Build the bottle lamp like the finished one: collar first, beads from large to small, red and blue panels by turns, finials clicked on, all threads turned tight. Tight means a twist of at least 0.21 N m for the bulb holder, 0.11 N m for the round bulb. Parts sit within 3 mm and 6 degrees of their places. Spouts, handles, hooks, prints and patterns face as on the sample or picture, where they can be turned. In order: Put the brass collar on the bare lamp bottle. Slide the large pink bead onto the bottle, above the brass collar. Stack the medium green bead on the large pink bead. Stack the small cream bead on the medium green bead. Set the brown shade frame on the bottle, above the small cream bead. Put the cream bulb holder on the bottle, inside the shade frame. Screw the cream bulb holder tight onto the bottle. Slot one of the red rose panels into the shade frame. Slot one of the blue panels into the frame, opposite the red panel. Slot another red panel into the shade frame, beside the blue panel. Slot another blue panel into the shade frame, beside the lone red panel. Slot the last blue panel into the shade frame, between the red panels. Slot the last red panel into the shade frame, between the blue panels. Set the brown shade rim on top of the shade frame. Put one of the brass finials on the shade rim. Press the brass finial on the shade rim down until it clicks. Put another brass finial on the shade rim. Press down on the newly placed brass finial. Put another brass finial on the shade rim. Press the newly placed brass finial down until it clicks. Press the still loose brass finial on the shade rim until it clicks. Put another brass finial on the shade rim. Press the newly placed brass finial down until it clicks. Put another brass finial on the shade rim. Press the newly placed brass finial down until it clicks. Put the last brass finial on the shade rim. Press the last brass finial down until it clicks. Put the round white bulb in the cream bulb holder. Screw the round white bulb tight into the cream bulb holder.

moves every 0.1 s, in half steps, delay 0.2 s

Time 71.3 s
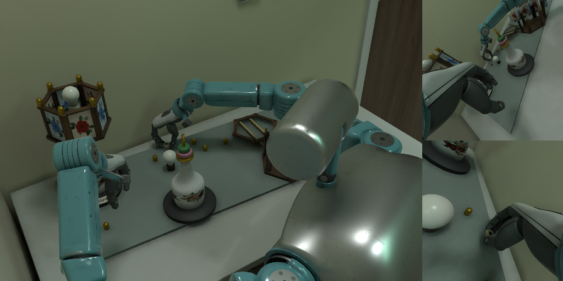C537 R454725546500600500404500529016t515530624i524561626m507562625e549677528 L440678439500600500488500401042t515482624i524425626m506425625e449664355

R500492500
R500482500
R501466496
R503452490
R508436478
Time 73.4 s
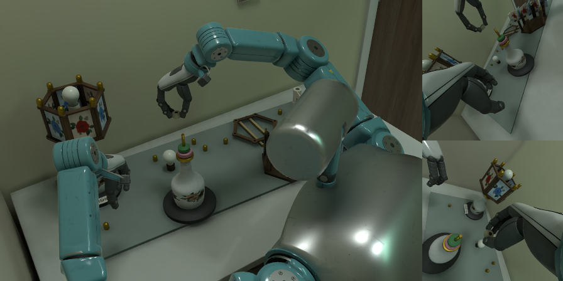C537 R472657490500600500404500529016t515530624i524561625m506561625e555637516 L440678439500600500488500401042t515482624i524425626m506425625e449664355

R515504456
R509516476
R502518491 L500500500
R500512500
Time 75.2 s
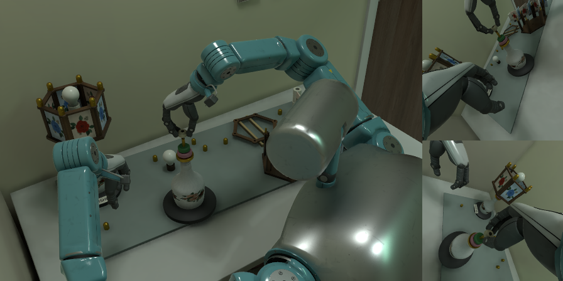C537 R475665480502600500404502529016t515530624i524561625m506561625e554637516 L440678439500600500488500401042t515482624i524425626m506425625e449664355

hold
R500506500
R500512500
R500516500
R500514500
R500510500
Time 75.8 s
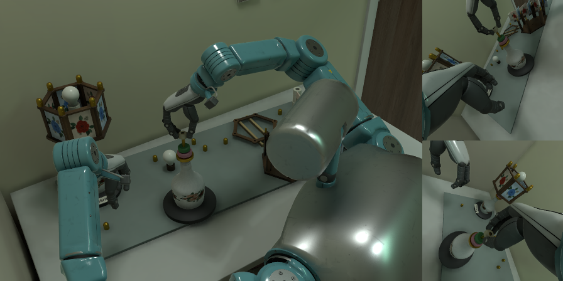C537 R475667480502600500404502529016t515530624i524561625m506561625e554638517 L440678439500600500488500401042t515482624i524425626m506425625e449664355

hold
hold
hold
R500508500
R500516500
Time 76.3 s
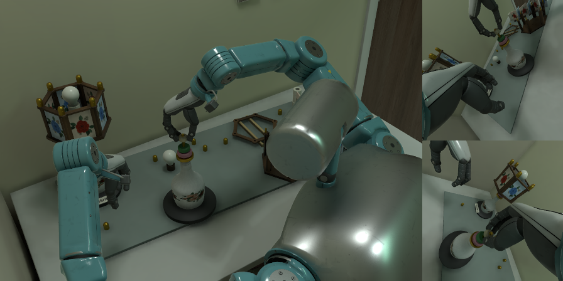C537 R475668480502600500404502529016t515530624i524561625m506561625e554639517 L440678439500600500488500401042t515482624i524425626m506425625e449664355

R500522500
R500520500
R500512500
hold
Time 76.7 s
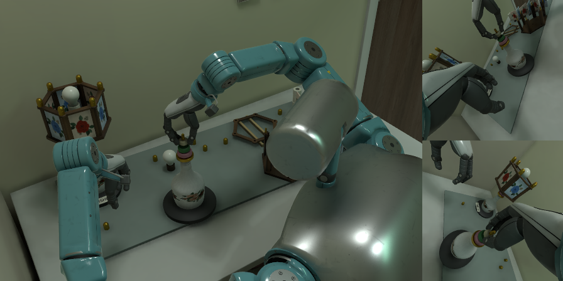C537 R475672480502600500404502529016t515530624i524561625m506561625e553640518 L440678439500600500488500401042t515482624i524425626m506425625e449664355

hold
Rt501507498i500497499m500497499
Rt500502500i500499500m500499500
Rt500499500i500501500m500501500
Rt500499500i500501500m500501500
Rt500498500i500502500m500502500
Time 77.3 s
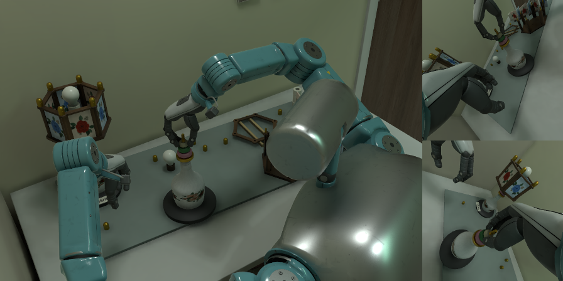C537 R475672480502600500404502529018t515529625i524561625m506562625e553640518 L440678439500600500488500401042t515482624i524425626m506425625e449664355

Rt500498500i500503500m500503500
Rt500495500i500507500m500506500
Rt500495500i500508500m500507500
Rm500506500
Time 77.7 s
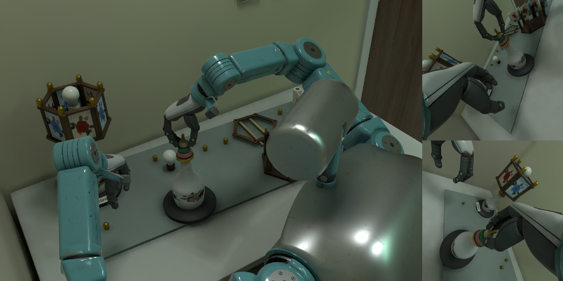C537 R475672480502600500404502529023t515526624i524564625m506565625e553640518 L440678439500600500488500401042t515482624i524425626m506425625e449664355

hold
hold
Ri500501500
hold
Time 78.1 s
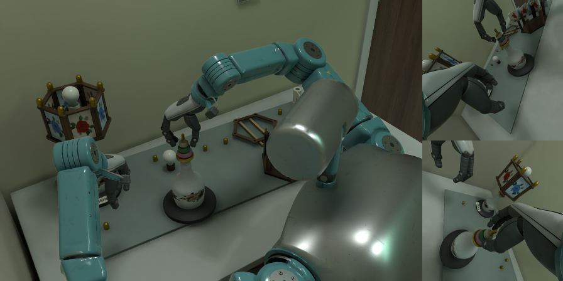C537 R475672480502600500404502529035t515522624i524572625m506572625e553640518 L440678439500600500488500401042t515482624i524425626m506425625e449664355

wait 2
R500494500
R500484500
R500466500
R500452500e505476484
R500446500500500503500
R500448500
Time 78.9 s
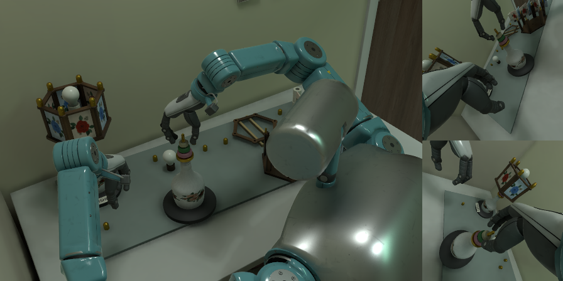C537 R475668480502600500404502529035t515522624i524572625m506572625e554638516 L440678439500600500488500401042t515482624i524425626m506425625e449664355

R500462500
R500478500
R500490500
hold
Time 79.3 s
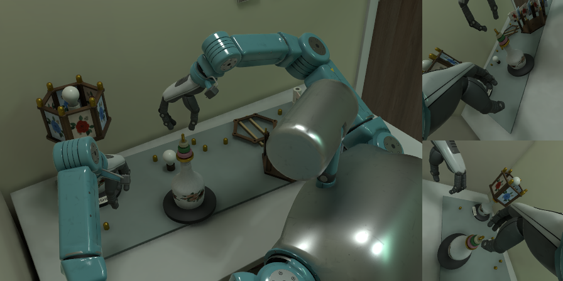C537 R475658480501600500404501529035t515522624i524572625m506572625e554635514 L440678439500600500488500401042t515482624i524425626m506425625e449664355

hold
hold
R499502502
L501494498
Re504492501 L501490498e501502506
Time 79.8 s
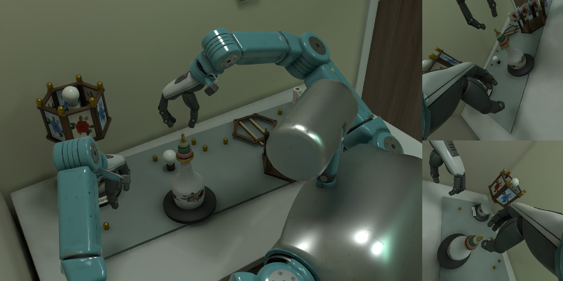C537 R475658480500600500404500529035t515522624i524572625m506572625e554634514 L440678439500600500488500401042t515482624i524425626m506425625e449664355

L501484498e500500510
Re507486501 L501480498e501496508
R499506502e506488502 L500478500e502492510
Re507484501 L499474502e505484509
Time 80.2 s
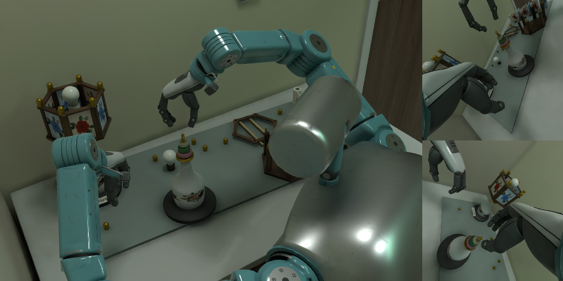C537 R475658480500600500404500529035t515522624i524572625m506572625e555633514 L440675439500600500488500401042t515482624i524425626m506425625e449664357

Re507482501 L503468500e506478508
Re507482501 L503466500e508476509
Re510478500 L500462500e510472510
R500502500e510476500 L500460500e511468509
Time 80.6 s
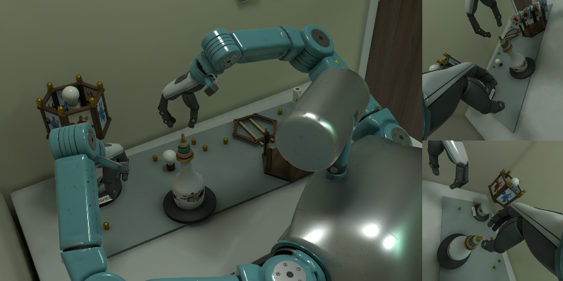C537 R475658480500600500404500529035t515522624i524572625m506572625e556629514 L441667439500600500488500401042t515482624i524425626m506425625e451660359

Re508476499 L500458500e511466509
Re508478499 L500456500502500501500e510466510
Re508480499 L500456500e510468513
Re508478499 L500454500e511466514
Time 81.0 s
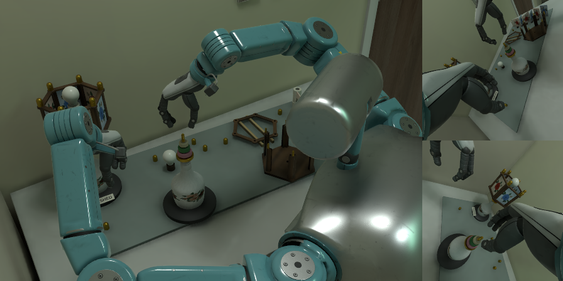C537 R475658480501600500404501529035t515522624i524572625m506572625e558624513 L441658439500600501488501401042t515482624i524425626m506425625e453653361

Re507476498 L500454500e513460513
Re508474496 L500456500e514458509
Re508474496 L499458502e512458510
R500500500e508476496 L497460500e513462513
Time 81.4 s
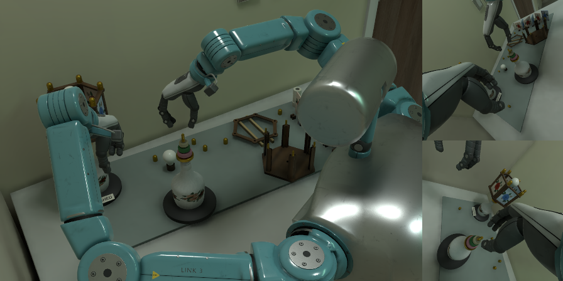C537 R475658480501600500404500529035t515522624i524572625m506572625e560619513 L441649439500600501488501401042t515482624i524425626m506425625e456645363

Re507476495 L499460502e512462510
Re505476497 L500462500e512462510
Re507476495 L500466500e512464507
Re507474495 L500468500e513464506
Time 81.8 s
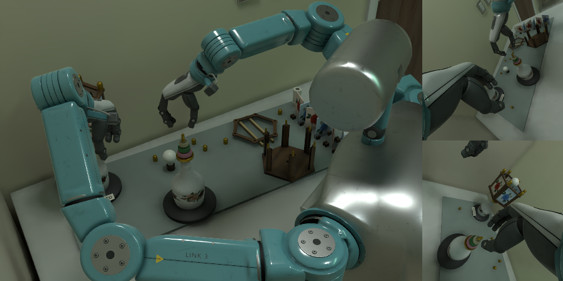C537 R475658480500600500404500529035t515522624i524572625m506572625e561613512 L440640439500600501488501401042t515482624i524425626m506425625e458637365

Re504478495 L500474500e509472508
R500500500e503484497 L499476502e508478509
R500500500e504488498 L499482502498500499500
R500496500e503490500 L499484502e505486509
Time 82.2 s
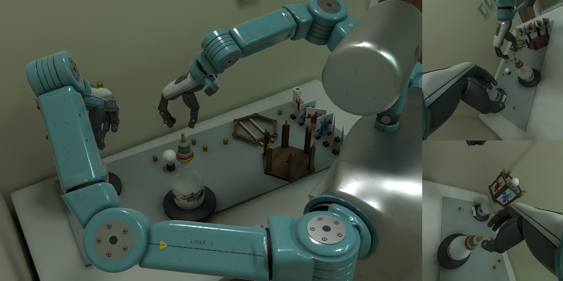C537 R475658480501600500404501529035t515522624i524572625m506572625e562609511 L440634439500600501488501401042t515482624i524425626m506425625e461631367

Re503494500 L500490500e503494513
Le502500507
hold
L499498502
